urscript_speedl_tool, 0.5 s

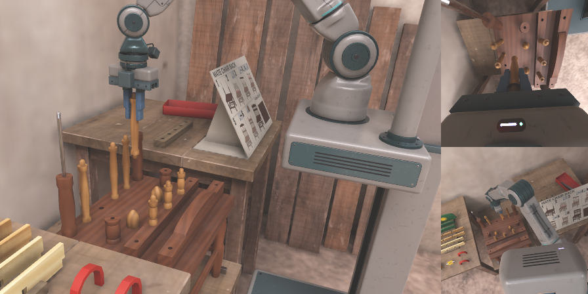R -196 288 886, 0 100 0, 95 0 -31, 19. Base. Camera 1255, 3 38 93, 100 -8 0

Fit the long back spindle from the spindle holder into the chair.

speedl(in_tool([-0.135, -0.080, 0.075, 0.00, 0.00, 0.00]), a=5)
rq_move(254)
set_base([0.000, 0.000, 0.000])
